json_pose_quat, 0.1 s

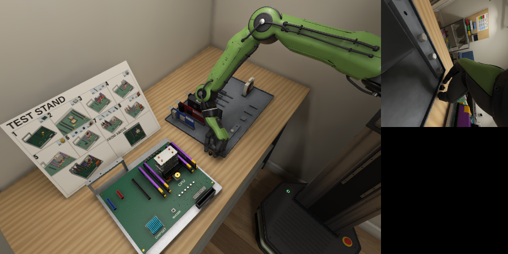R 372 -453 14, 57 11 -82, -19 98 0, 14, tips 15 27 124, 15 68 125, 7 43 74, -10 40 66. Base. Camera 724 -155 730, -40 -48 -78, -76 65 0
{"arm": {"position": [0.372, -0.453, 0.014], "rotation": [0.301, -0.090, 0.949, 0.029], "gripper": 0.014, "thumb": [0.015, 0.027, 0.124], "index": [0.015, 0.068, 0.125], "middle": [0.007, 0.043, 0.074], "ring": [-0.010, 0.040, 0.066]}, "base": [0.000, 0.000, 0.000]}

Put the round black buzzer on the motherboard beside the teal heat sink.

{"arm": {"rotation": [0.300, -0.091, 0.949, 0.030], "gripper": 0.000, "thumb": [0.017, 0.042, 0.120], "index": [0.017, 0.054, 0.121], "middle": [0.007, 0.043, 0.071], "ring": [-0.010, 0.040, 0.063]}}
